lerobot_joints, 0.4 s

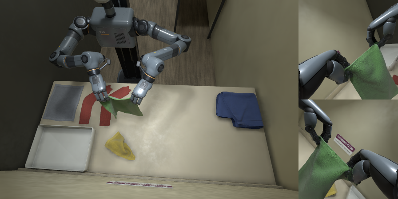R joints 76 38 -49 109 39 -79 59, 623 54 403, 35 14 -93, 87 31 38, 0, tips 17 44 121, 25 60 125, 6 58 124, -13 53 121. L joints 48 79 -22 115 81 -54 29, 627 215 401, 28 -30 -91, -87 34 -37, 0, tips 18 -42 122, 24 -57 123, 6 -51 125, -13 -49 121. Torso joints 644. Base. Camera 949 347 1196, -38 -6 -92, -7 100 -4
{"right_j1.pos": 76.0, "right_j2.pos": 38.4, "right_j3.pos": -49.4, "right_j4.pos": 108.5, "right_j5.pos": 39.1, "right_j6.pos": -79.2, "right_j7.pos": 59.0, "right_grip.pos": 0, "right_thumb_x.pos": 16.9, "right_thumb_y.pos": 43.8, "right_thumb_z.pos": 121.0, "right_index_x.pos": 24.6, "right_index_y.pos": 59.5, "right_index_z.pos": 124.7, "right_middle_x.pos": 5.6, "right_middle_y.pos": 58.0, "right_middle_z.pos": 124.2, "right_ring_x.pos": -13.1, "right_ring_y.pos": 53.4, "right_ring_z.pos": 121.0, "left_j1.pos": 47.6, "left_j2.pos": 79.1, "left_j3.pos": -22.2, "left_j4.pos": 114.7, "left_j5.pos": 81.2, "left_j6.pos": -54.2, "left_j7.pos": 28.6, "left_grip.pos": 0, "left_thumb_x.pos": 17.8, "left_thumb_y.pos": -41.5, "left_thumb_z.pos": 122.1, "left_index_x.pos": 24.4, "left_index_y.pos": -56.5, "left_index_z.pos": 123.4, "left_middle_x.pos": 5.6, "left_middle_y.pos": -51.1, "left_middle_z.pos": 124.7, "left_ring_x.pos": -12.8, "left_ring_y.pos": -49.1, "left_ring_z.pos": 120.6, "t1.pos": 643.5, "forward.pos": 0.0, "left.pos": 0.0, "turn_left.pos": 0.0}

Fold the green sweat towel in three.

{"right_j1.pos": 76.0, "right_j2.pos": 38.4, "right_j3.pos": -49.4, "right_j4.pos": 108.5, "right_j5.pos": 39.1, "right_j6.pos": -79.2, "right_j7.pos": 59.0, "right_grip.pos": 0, "right_thumb_x.pos": 17.1, "right_thumb_y.pos": 42.4, "right_thumb_z.pos": 122.5, "right_index_x.pos": 24.7, "right_index_y.pos": 55.9, "right_index_z.pos": 123.9, "right_middle_x.pos": 5.6, "right_middle_y.pos": 57.2, "right_middle_z.pos": 124.4, "right_ring_x.pos": -13.2, "right_ring_y.pos": 52.8, "right_ring_z.pos": 121.0, "left_j1.pos": 47.6, "left_j2.pos": 79.1, "left_j3.pos": -22.2, "left_j4.pos": 114.6, "left_j5.pos": 81.2, "left_j6.pos": -54.2, "left_j7.pos": 28.5, "left_grip.pos": 0, "left_thumb_x.pos": 21.9, "left_thumb_y.pos": -72.0, "left_thumb_z.pos": 105.1, "left_index_x.pos": 23.4, "left_index_y.pos": -38.6, "left_index_z.pos": 115.4, "left_middle_x.pos": 5.6, "left_middle_y.pos": -39.2, "left_middle_z.pos": 118.0, "left_ring_x.pos": -12.9, "left_ring_y.pos": -49.6, "left_ring_z.pos": 120.6, "t1.pos": 643.5, "forward.pos": 0.0, "left.pos": 0.0, "turn_left.pos": 0.0}
